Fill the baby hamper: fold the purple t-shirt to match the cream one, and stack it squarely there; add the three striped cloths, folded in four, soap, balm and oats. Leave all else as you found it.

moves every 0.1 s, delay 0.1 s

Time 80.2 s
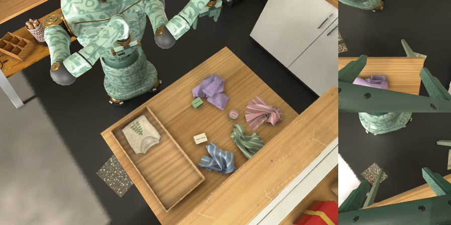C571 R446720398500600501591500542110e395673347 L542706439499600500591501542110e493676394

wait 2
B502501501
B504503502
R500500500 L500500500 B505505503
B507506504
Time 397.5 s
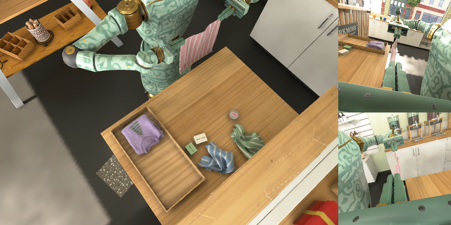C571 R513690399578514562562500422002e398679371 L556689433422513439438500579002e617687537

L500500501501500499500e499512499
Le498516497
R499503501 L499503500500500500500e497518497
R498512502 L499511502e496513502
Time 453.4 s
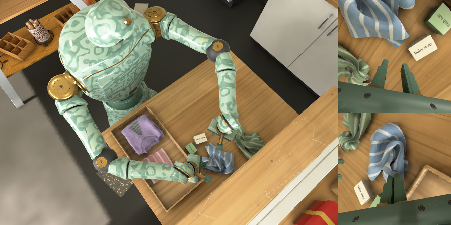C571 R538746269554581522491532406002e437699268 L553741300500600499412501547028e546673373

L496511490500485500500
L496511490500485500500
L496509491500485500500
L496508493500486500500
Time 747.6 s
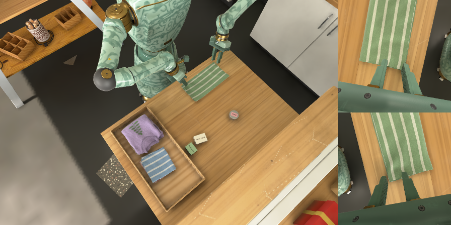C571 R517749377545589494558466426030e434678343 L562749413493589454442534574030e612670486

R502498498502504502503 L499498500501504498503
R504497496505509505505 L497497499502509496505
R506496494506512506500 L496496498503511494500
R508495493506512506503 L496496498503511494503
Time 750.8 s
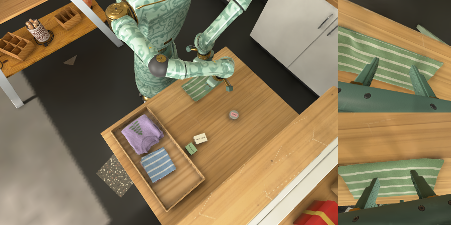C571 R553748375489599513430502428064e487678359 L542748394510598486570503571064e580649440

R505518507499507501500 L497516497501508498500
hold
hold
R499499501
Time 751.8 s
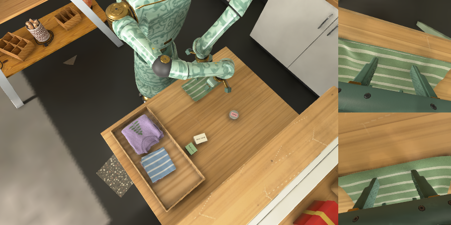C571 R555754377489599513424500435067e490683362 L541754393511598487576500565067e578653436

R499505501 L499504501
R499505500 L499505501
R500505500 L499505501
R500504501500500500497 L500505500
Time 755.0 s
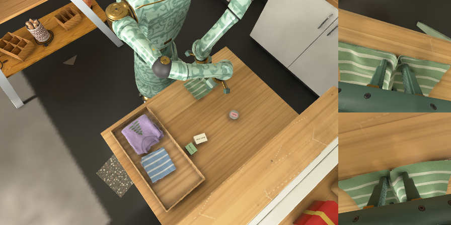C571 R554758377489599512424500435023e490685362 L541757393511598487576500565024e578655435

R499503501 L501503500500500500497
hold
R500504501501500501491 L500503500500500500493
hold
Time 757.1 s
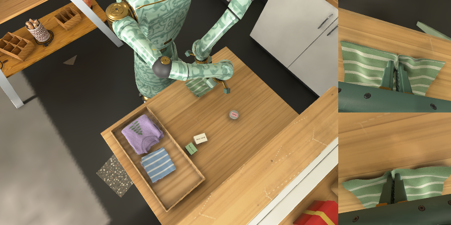C571 R554758377489599513424500435003e490685362 L541757393512598487576500565007e577655435

R499501500 L500501501
R499502500500500500497
R499502500500501500494 L500502501
hold
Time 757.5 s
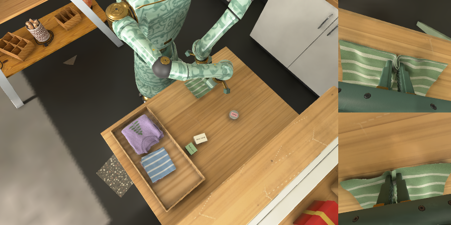C571 R554758377490599513424500435004e490685362 L541757393511598487576500565012e577655435

R499502501500500501508
R499502500500500501495 L500501501501500500494
R500502500500500500500 L500501501501500500494
L500502500500500500500
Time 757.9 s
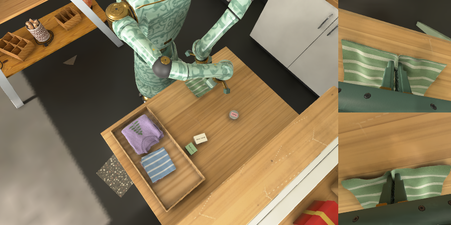C571 R554758377489599513424500435003e490685362 L541757393511599487576500565005e578655435

hold
hold
L500501500500500500490
hold
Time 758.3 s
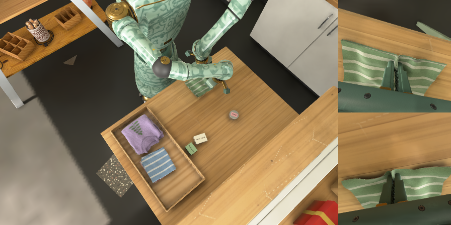C571 R554758377489599513424500435003e490685362 L541757393511598487576500565004e578655435

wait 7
R500498500 L499498501
R500494500 L499494501
R500489500500499500500 L499489500
R499485501 L499486501
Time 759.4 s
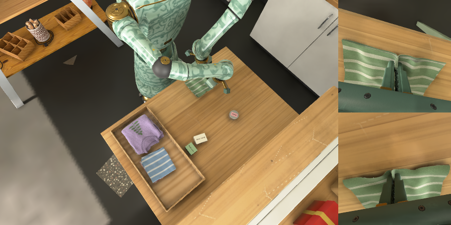C571 R554757377489599513424500435003e490684362 L541756393512598487576500565004e578654435

R499483501 L499483501
R499482500501500501500 L499481500
R500478500 L499478500
R500476500500500500500 L499476500
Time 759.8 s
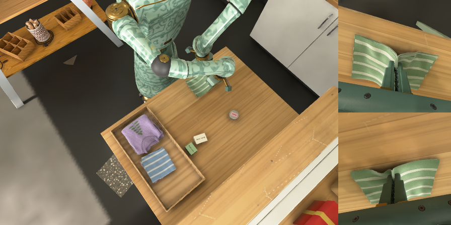C571 R554749377488598514424500435003e490679361 L541748393512598487576500565004e578648439

R499473500 L499474500
R498473500 L499473500
R499473500 L499472500
R500472500 L499472500
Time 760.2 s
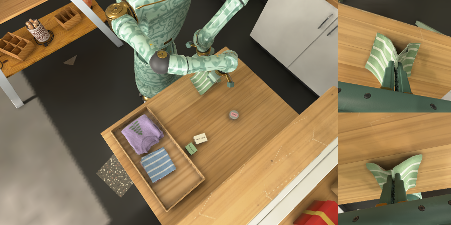C571 R554738377489598513424500435003e489672361 L540737393511598487576500565004e578642443

R500471500 L500471500
R500470499 L500470499
R501468498 L501469498
R502469498 L502469497
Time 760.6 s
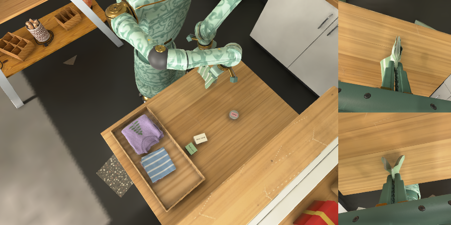C571 R554727377489598513424500435003e488666361 L541726392512598487576500565004e578637447

R502474498 L502473498
R501480498 L501480499
R500489499 L500489499500499500500
R500496500
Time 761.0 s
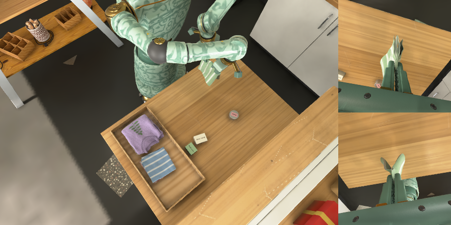C571 R555716376489598514424500435003e488659363 L541714392512598487576500565004e578632451

hold
hold
hold
hold
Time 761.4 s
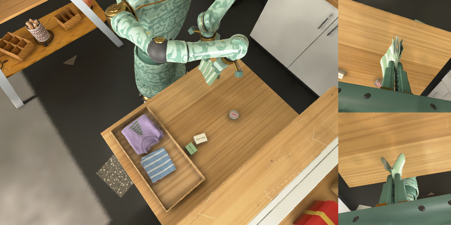C571 R555715376489598514424500435003e489659364 L541714391512599487576500565004e578632451

hold
hold
hold
hold
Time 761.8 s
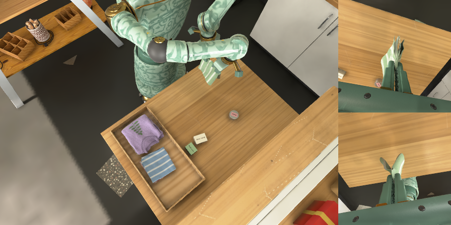C571 R555715376489598513424500435003e489659364 L541714391512598487576500565004e578632451

hold
hold
hold
hold
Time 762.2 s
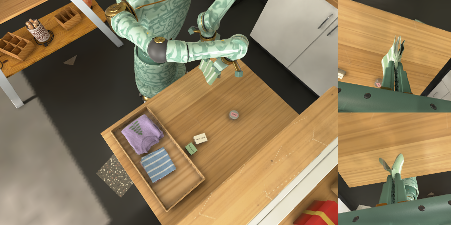C571 R555715376489598513424500435003e489659364 L541714391512598487576500565004e578632451

hold
hold
hold
hold
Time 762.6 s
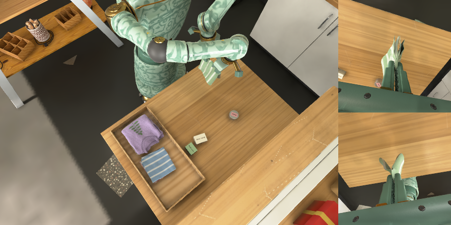C571 R555715376489598513424500435003e489659364 L541714391512598487576500565004e578632451

hold
B501497501
B503490502
B506482503
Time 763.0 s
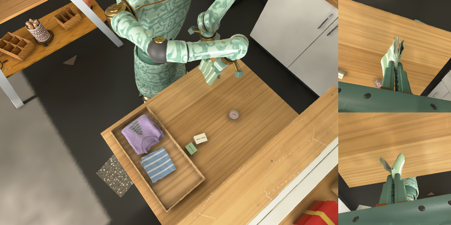C571 R555715375489598513424500435003e488659363 L541714391512598487576500565004e578632450

B509474504
B511466506
B513459507
B516453508
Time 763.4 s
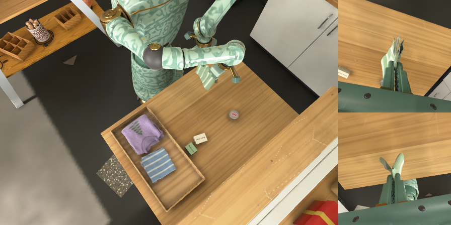C571 R550715367488598513425500434003e484659354 L536714383512598487575500566004e572632442

B518448509
B519444510
B519441510
B520439510
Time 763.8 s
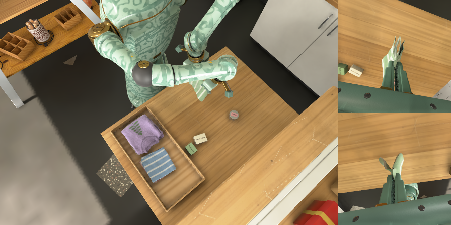C571 R539715347488598513427500432003e472659330 L525714362512599488573500568004e557632421

B521437511
B521438511
B520440510
B518444509
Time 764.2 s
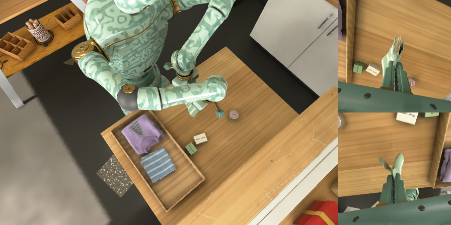C571 R529715329488598513429500430003e464659312 L515714343512599488571500570004e547632405

B517447509
B516452509
B514458507
B512466506
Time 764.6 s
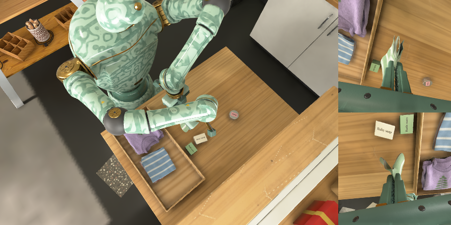C571 R520715310488598512431500428003e456659292 L505714325513598488569499572004e536632388

B509473505
B506481503
B503489502
hold
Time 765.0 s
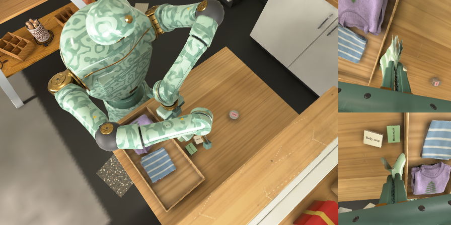C571 R516715300487598512432500427003e451659281 L501714315513599489568499573004e530632378

hold
hold
hold
hold
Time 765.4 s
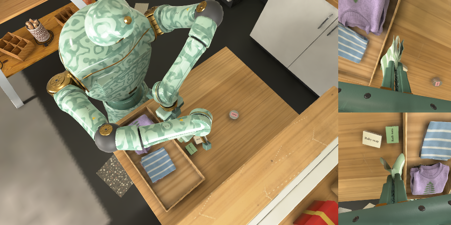C571 R516715300487598512432500427003e451659280 L500714314513598489568500573004e530632377

hold
hold
hold
hold
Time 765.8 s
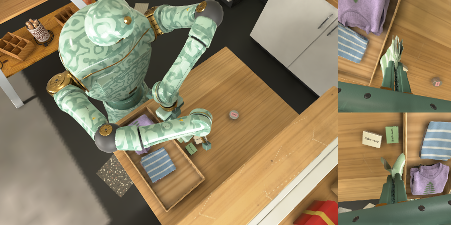C571 R516715300487598512432500427003e451659280 L500714314513598489568500573004e530632377

hold
hold
hold
hold
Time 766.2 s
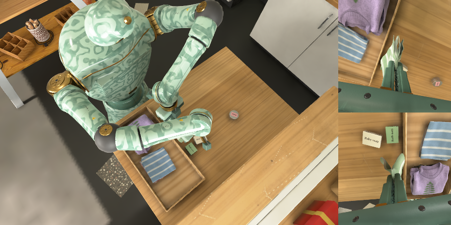C571 R516715300487598512432500427003e451659280 L500714314513598489568500573004e530632377

hold
hold
hold
hold
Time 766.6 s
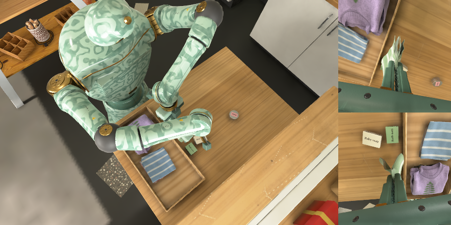C571 R516715300487598512432500427003e451659280 L500714314513598489568500573004e530632377

hold
R495499490498502502500 L496499491498502502500
R490498479496503504500 L491498480496503504500
R486498470496504505500 L488498471495504505500
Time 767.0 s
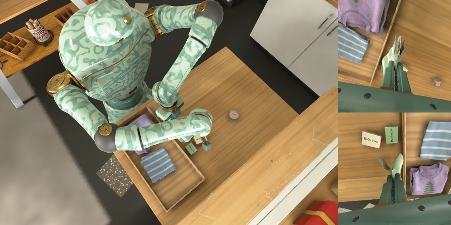C571 R515715299486598511431499427003e451658280 L500714313512599487569501573004e530632377

R483498464495504505500 L486498466495504505500
R481497460495504505500 L484497462495504505500
R479496458495504505500 L483497460495504505500
R477497458495504505500 L481497460494505505500
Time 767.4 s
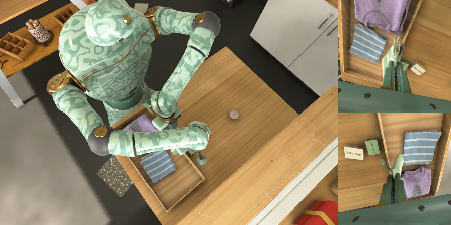C571 R508714284480598506428489432003e447656277 L494713299504598481572511568004e528638369

R476497459495504505500 L479498461494505504500
R474498464495504505500 L476498465494504504500
R473498469495504505500 L474498469494504505500
R472498474494503507500 L473498473493503507500
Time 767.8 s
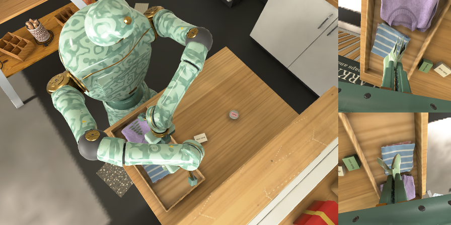C571 R498713266473596501425479438003e441654273 L485712282495597474575520562004e521644360

R471499477493501509500 L472499476492501509500
R470500478493500510500 L470500477492500509500
R470500478493500510500 L470500478492500509500
R471501478492500509500 L470501478492500510500
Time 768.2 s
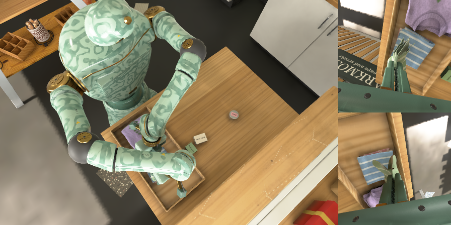C571 R486713255462592493426465442003e435651271 L474712272484592465574534558004e517650354

R473501480492500509500 L471501478492500510500
R474501481493500510500 L473502479492500510500
R475501482493500510500 L475502481492500509500
R477503483493500509500e496502496 L476504483492500509500
